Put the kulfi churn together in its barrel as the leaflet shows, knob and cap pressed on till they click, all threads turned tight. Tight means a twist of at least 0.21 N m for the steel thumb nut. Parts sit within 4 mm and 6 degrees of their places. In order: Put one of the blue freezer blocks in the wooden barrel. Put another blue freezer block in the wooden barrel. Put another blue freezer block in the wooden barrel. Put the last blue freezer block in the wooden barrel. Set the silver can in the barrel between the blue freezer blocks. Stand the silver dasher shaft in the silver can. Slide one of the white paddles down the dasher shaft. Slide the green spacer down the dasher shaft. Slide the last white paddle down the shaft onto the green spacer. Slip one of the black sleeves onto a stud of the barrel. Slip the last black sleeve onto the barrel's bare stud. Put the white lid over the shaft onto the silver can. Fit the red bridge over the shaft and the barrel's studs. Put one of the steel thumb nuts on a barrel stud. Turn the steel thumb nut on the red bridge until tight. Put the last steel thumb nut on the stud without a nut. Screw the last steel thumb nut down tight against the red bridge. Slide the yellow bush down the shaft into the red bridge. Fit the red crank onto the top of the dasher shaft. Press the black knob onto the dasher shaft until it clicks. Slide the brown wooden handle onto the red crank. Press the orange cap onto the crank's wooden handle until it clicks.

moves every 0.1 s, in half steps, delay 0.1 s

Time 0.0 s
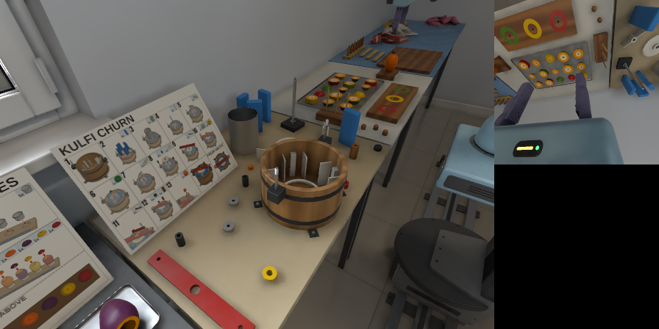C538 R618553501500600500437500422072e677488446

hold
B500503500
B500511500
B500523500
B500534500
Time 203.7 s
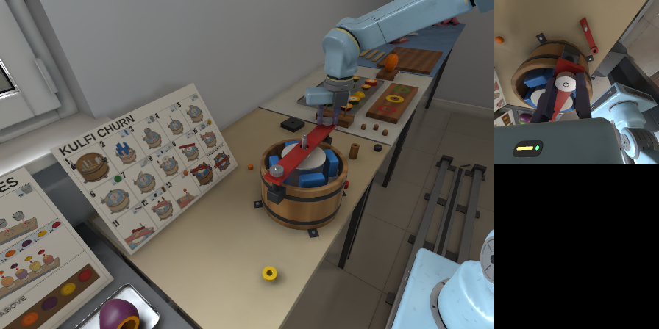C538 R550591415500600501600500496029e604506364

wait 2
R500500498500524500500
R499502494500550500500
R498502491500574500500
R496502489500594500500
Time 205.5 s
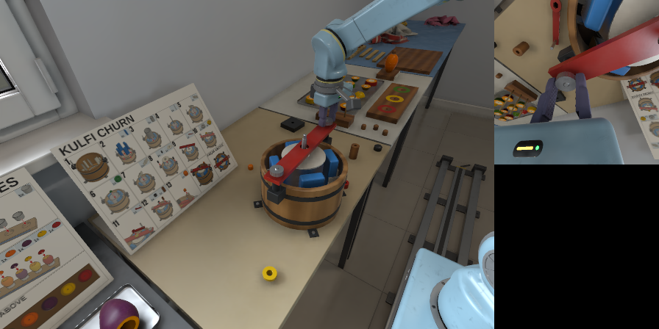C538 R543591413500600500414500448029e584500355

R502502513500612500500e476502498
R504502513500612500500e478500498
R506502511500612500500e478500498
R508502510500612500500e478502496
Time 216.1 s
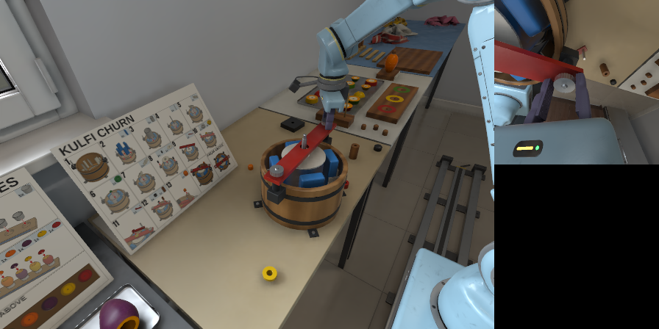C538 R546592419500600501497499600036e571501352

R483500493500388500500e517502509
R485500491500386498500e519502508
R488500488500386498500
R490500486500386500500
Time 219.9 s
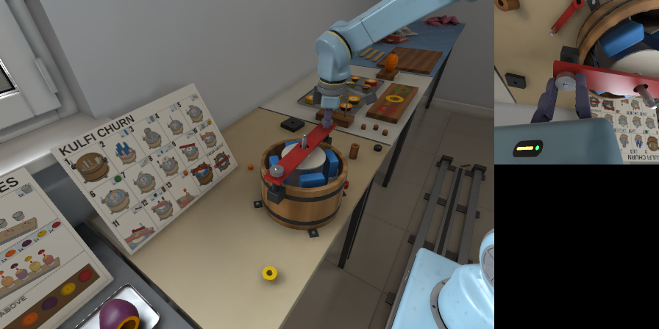C538 R545592412500600500465500406028e589500356

R492502509500610500500
R496502509500608500500e478502500
R498502512500608500500e480504500
R500502512500610500500e476504500
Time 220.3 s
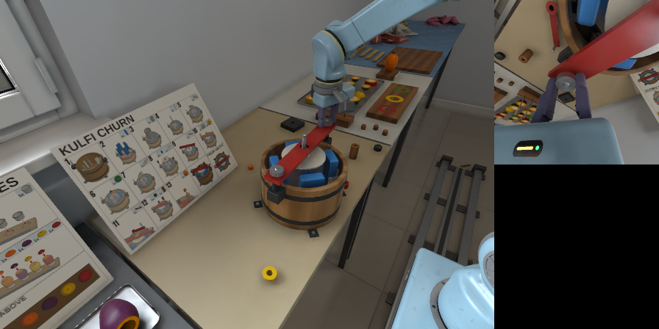C538 R543592414500600501407500462028e583500355

R502502511500610500500
R504502511500608500500
R506502509500610500500
R509502508500610500500
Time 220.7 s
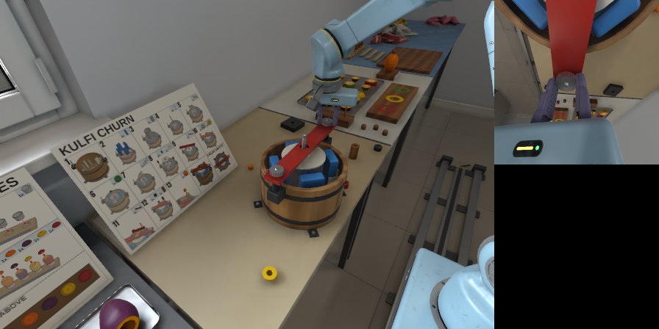C538 R543592417500600501409500542028e577500354

R511502506500610500500
R515502507500612500500
R518502503500612502500e487500495
R514502499500610502500e489498492
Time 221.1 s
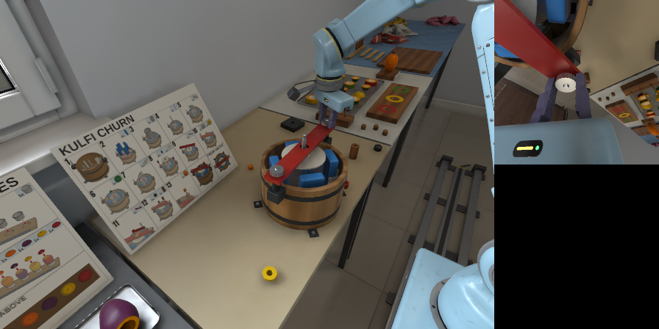C538 R545592419501600501469500595029e572501352

R515502495500612500500e484498489
R512502492500612500500e480496486
R510502492500610500500e480498486
R508502491500592500500
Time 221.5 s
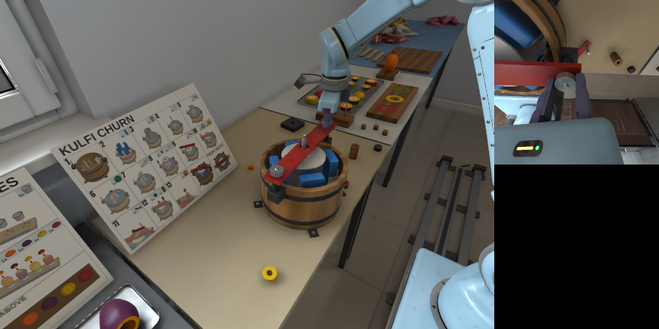C538 R548592418500600500548500587029e569500350

R505502493500568500500
R503502494500542500500
hold
R498500500500504500500
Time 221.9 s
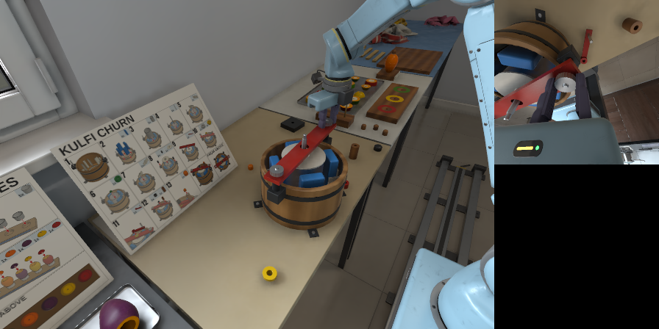C538 R549592417500600500585500552029e567500348

hold
R500500500500502500510
R500500500500502500508
hold
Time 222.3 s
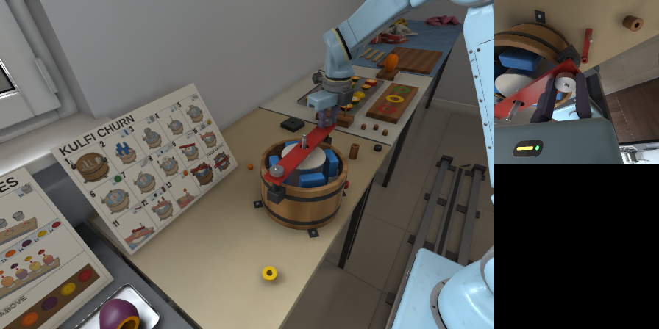C538 R549592417500600500586500551032e566500348

hold
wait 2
R502484500
R504468501
R503460494
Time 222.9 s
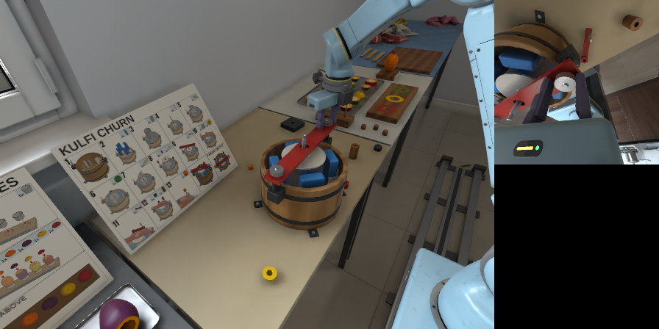C538 R550591417500600500586500550037e567499347

R497462481500496500510
R489478451500482500500
R482494421500470500500
R473504403500462500500
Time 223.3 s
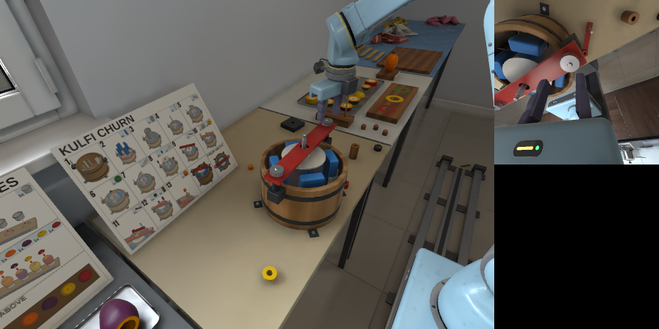C538 R549584412500600500583500555047e569496341

R468510400500460500500
R461516401500460500500
R457520404498460500500
R453524406498460500500
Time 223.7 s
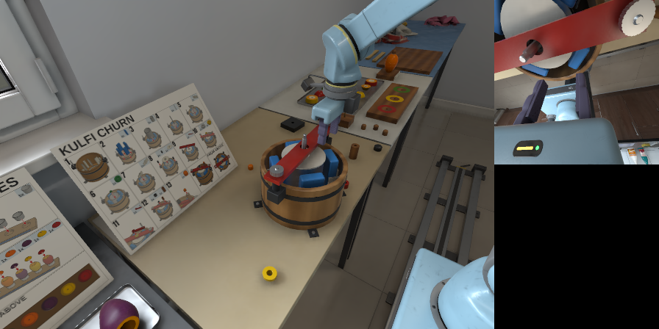C538 R542586390500600501564500577047e573491328

R448528407500458500500
R447534413500458500500
R444540418500460500500
R441546424498460500500
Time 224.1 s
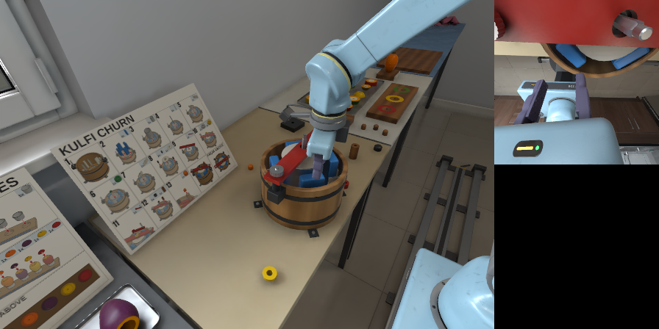C538 R531592370500600501536499593047e573489322

R440552428498458500500
R441558434500458500500
R440562438500460502500e441522520
R438566442500460502500e434528524
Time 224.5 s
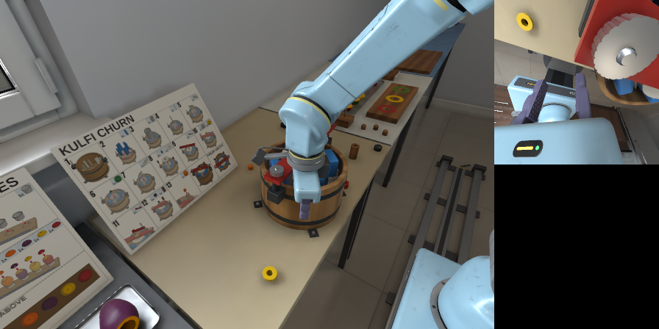C538 R518603354500600501506499600047e563492323

R441568448498460500500
R440568450498462500500
R447562458500466502500
R461546468500474502500
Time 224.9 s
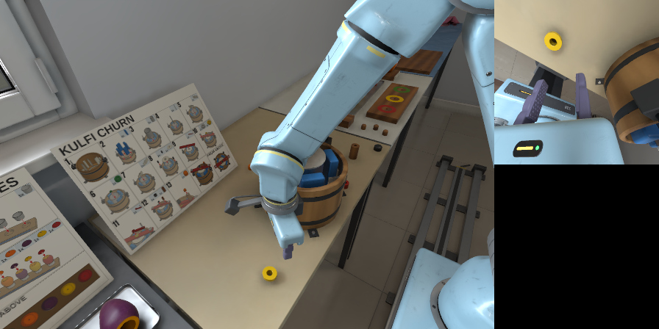C538 R504618342501600500476500597047e547499327

R475530481500486500500
R489514492500494500500
hold
hold
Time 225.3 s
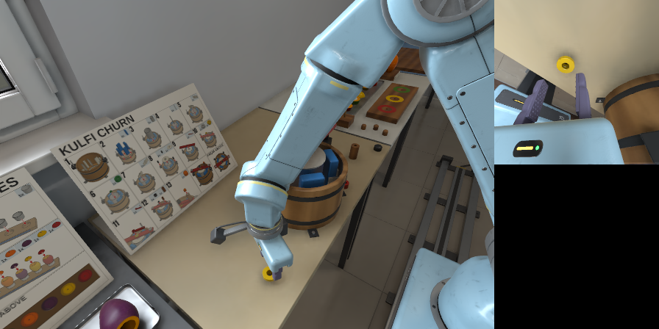C538 R498626337500600500463500593047e539504327

hold
hold
R500518500
R500536500
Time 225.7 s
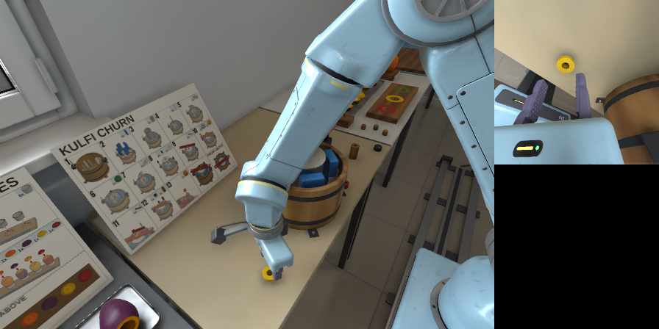C538 R499626338500600500463500593047e539504327

R500542500
R502538498
R501528496
R501518496
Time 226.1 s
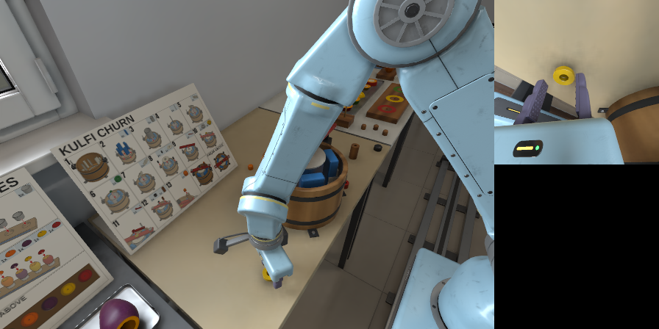C538 R499635337500600500463500593047e533509328

R502508498
hold
R500500500
R500500500500500500460
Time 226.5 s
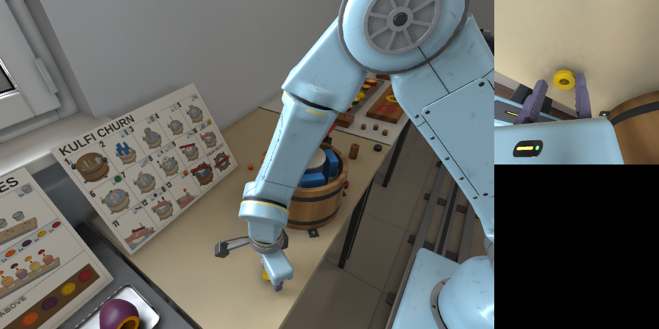C538 R499636337500600500463500593047e531510328

R498500500500500500460
R498500500500500500460
R500500500500500500468
hold
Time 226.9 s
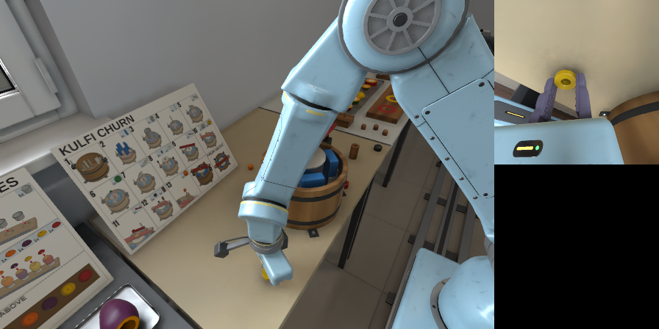C538 R499636337500600500464500593030e531510328

hold
hold
hold
R504482503
R510460510
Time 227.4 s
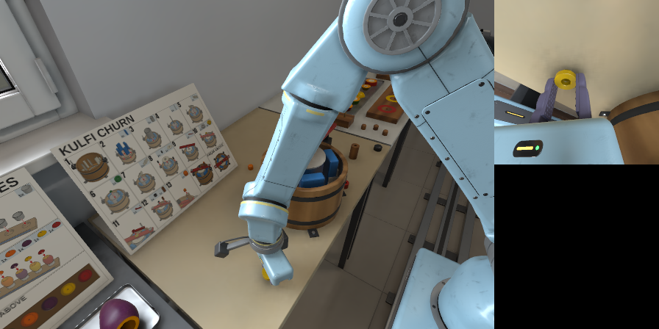C538 R499636337500600500464500593030e531510328

R524438525
R534426537
R541420542e588452508
R543418543
